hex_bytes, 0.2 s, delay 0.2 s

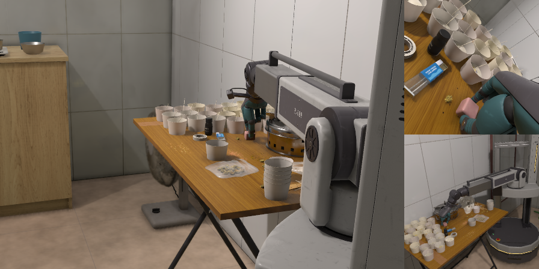R 164 459 1554, 13 99 -3, -13 4 99, 1, tips 18 40 122, 15 82 123, 6 30 76, -8 27 70, -17 29 63. Camera 483, 1 29 96, 100 -3 0

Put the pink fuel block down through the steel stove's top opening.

7F67FB789800800800FFF7E27E7806800800800800800800800800800800800800
